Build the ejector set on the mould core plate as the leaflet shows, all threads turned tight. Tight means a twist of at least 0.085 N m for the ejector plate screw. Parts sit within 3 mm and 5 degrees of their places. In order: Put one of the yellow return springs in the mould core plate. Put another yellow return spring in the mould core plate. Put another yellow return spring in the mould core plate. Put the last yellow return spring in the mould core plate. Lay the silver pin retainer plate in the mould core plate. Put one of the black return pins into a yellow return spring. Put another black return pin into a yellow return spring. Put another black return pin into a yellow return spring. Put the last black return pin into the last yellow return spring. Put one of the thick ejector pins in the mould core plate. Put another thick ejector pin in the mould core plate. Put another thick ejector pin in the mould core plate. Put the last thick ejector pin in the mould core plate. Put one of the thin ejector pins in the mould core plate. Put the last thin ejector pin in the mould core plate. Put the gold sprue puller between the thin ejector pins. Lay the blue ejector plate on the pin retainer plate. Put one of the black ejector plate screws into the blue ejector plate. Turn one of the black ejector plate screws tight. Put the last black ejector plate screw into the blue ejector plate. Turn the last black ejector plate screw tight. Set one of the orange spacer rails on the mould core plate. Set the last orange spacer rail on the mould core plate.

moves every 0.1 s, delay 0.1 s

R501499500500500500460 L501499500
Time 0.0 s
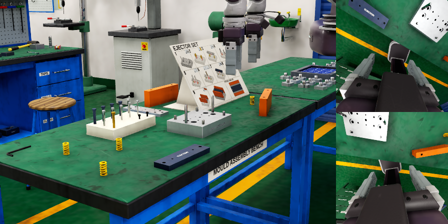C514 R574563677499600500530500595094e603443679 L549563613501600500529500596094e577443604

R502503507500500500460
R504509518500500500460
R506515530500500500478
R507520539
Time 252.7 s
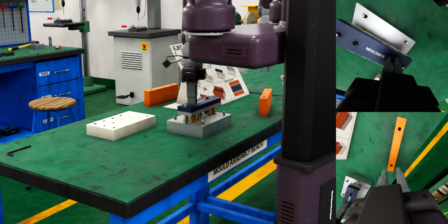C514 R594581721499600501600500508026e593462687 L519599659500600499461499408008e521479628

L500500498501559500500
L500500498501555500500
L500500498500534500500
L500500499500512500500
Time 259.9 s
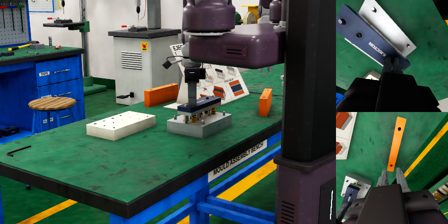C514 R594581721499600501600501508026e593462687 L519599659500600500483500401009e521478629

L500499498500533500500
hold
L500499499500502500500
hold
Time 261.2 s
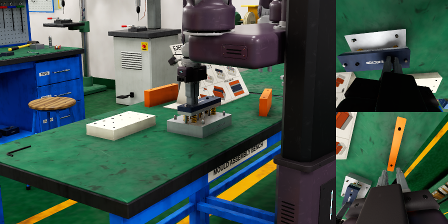C514 R594581720499600501600500508026e593462687 L519599659500600499420500439009e521478629

L500499499500526500500
L500499499500510500500
hold
hold
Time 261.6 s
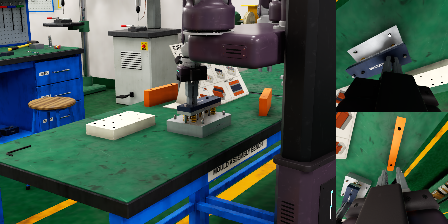C514 R594581720499600501600500508026e593462687 L519599659500600499405500470009e521478629

R489495493500491500526 L500499498501499500510
R476490486500482500500 L500497498501499500507
R465485480500474500500 L499487498
R459483477500468500500 L498476498500498500536
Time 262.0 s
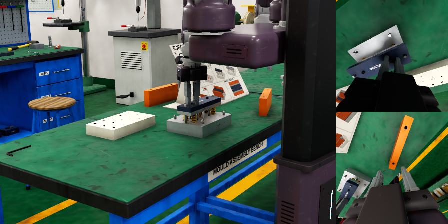C514 R589579718499600501598500521052e590460685 L519599659500600500405500470016e521478628

R456482475500466500500 L494473496500490500500
R455482475500465500500 L488476494500481500500
R455482475500465501500 L483477493500472499500
R454483476500465501500 L480476493499467499500
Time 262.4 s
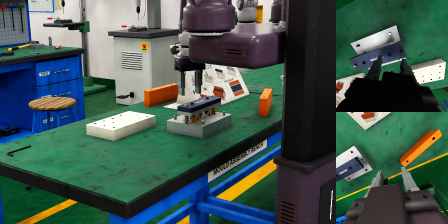C514 R571572709500600502576499565052e578452677 L516589658500600500410500456052e519469625

R454483476500465501500 L478475492499466500500
R455482475499465500500 L478475491499465501500
R455482475499465500500 L479475491499465500500
R455482475499465501500 L479475491500465500500
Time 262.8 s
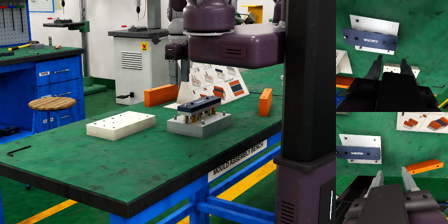C514 R551565699500600502533498594052e568447668 L507578655501600500443500418052e514461619

R455482475499466501500 L478475491500465500500
R454482476500465501500 L478475492499465500500
R454483476500465501500 L479475492499466500500
R454483476499465501500 L478475492499466501500
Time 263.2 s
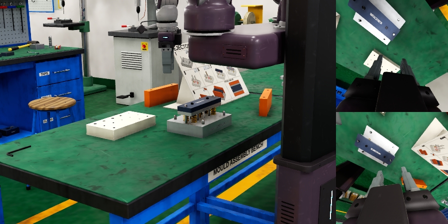C514 R531557689500600502482498598052e560444658 L498567652501600500492500400052e509453613

R455483476499466500500 L478475492499465501500
R457483477499467500500 L479475491499465500500
R465486481499473501500 L479475492500466500500
R475490486500481501500 L480477492499468500500
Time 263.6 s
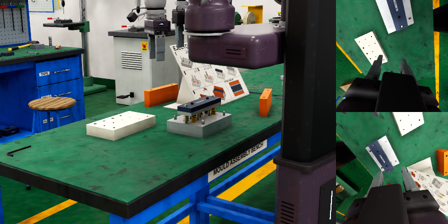C514 R512550679500600501436499577052e552443651 L489557648501600500543500410052e506447606

R487494493500490501500 L485481493499474500500
L490486496500481501500
R500499500 L495493498500490501500
L499497499499497500500
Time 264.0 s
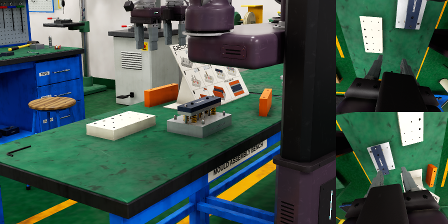C514 R505548675500600501423499564052e550444649 L481549646501600500575500434052e504443601

hold
hold
hold
hold
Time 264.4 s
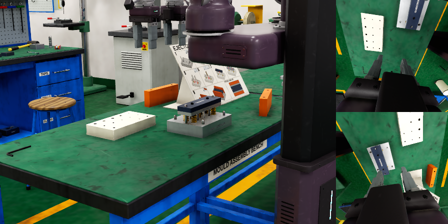C514 R505548675499600501423499564052e550444649 L481548646501600499577499436052e504443601

L502500500
hold
hold
hold
B502498500
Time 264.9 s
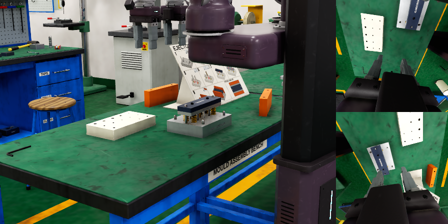C514 R505548675499600501423499564052e550444649 L481548646501600499577499436052e504443601

B506492500
B512484500
B519476500
B526468500
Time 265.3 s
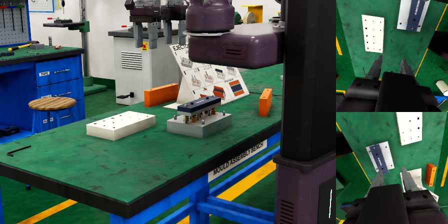C514 R505547678499600501423499564052e550444654 L481548649501600500577499436052e504443606

B531461500
B535455500
B538451500
B540449500
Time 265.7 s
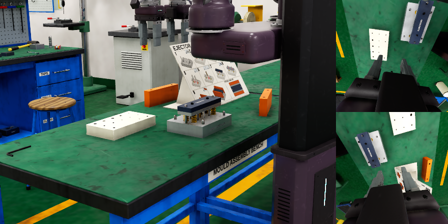C514 R508548700499600501423499564052e553444674 L484548671501600499577499436052e507443626

B541447500
B541447500
B540449501
B538452500
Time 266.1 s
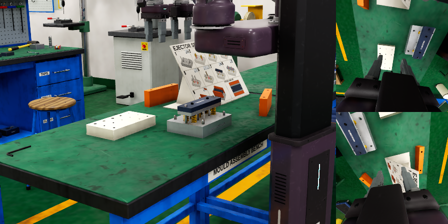C514 R512548728499600501423499564052e557444702 L489548699501600499577499436052e511443654

B535456500
B530461500
B525468500
B519476500
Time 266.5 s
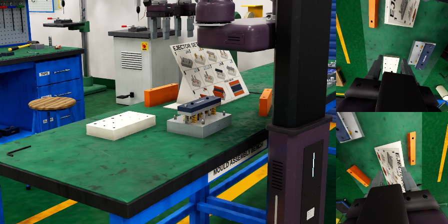C514 R516548753499600500423499564052e561444726 L492548724501600499577499436052e515443678

B512484500
B506492500
hold
hold
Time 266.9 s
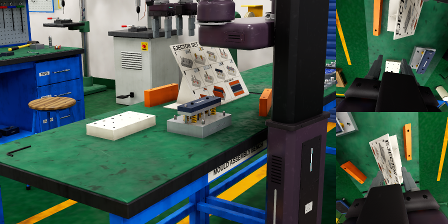C514 R517548763499600500423499564052e562443736 L493548734500600499577499436052e516442688

L500499499
hold
hold
hold
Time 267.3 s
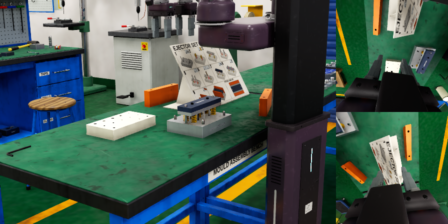C514 R517548762499600501423499564052e562444736 L493548733501600499577499436052e516443688

hold
hold
R494500510 L494500510
R487502524 L486501524
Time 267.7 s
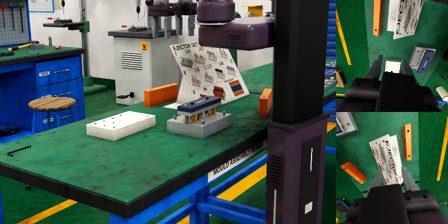C514 R517548762499600501423499564052e562444736 L493548733501600499577499436052e516443688

R481504534 L481503535
R479505538500501500500 L479505539500501500500
R479508537 L479509538
R482514533 L481514533
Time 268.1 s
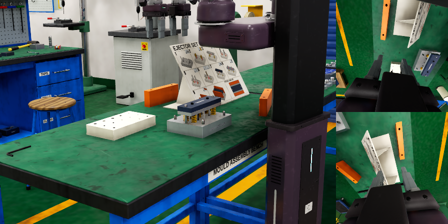C514 R509549775500600500424500565052e556451744 L486550747501600499576498435052e511451697

R488526523 L487526523
R493537513 L493537513
R497542505 L497542506
R500544501 L499544502
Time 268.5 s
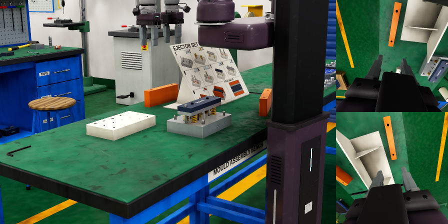C514 R503560787500600500424500565052e550464752 L479561758501600498576498435052e506465707

R501545499 L500545499
R501544498 L501544498
R501537498 L501537498
R501528498 L501528498
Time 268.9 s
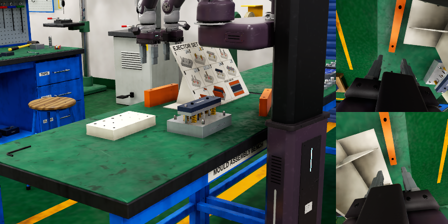C514 R503580787500600500424500565052e545477755 L479580759501600499576498435052e503478711

R501515498 L501515499
hold
R501499499 L501499499
hold
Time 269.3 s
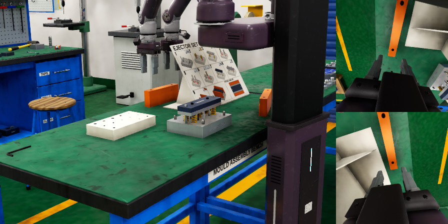C514 R503588787499600501424499565052e544483756 L479588758501600499576499435052e503484713

hold
hold
R501511500 L500511499
R501523501 L501524498
